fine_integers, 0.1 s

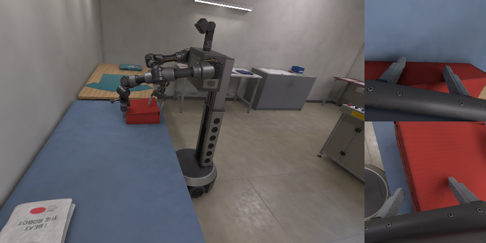R 424 4 94, 36 34 -87, 92 0 38, 94. L 668 37 50, 0 -34 -94, 0 -94 34, 80. Base. Camera 622 1415 714, -27 -84 -46, -96 24 12
42412,360,9432,20456,22017,7966,9423,66806,3727,5000,27912,0,-2,7951,0,0,0

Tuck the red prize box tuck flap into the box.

42280,293,8529,20815,22218,7717,9710,66825,3735,4986,27912,1,-4,7951,1,0,1
